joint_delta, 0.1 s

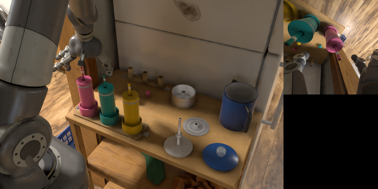R joints 3 29 36 117 -26 29 -84, 518 294 206, 15 26 -95, -53 84 14, 137, tips 0 -82 177, 30 125 157, 0 78 178, -30 125 157. Torso joints 852. Base. Camera -95 -447 823, 61 48 -62, 60 -80 -3

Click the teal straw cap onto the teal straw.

R457586465370445647445484t500508500i500500500m500489500r500500500 B500500500
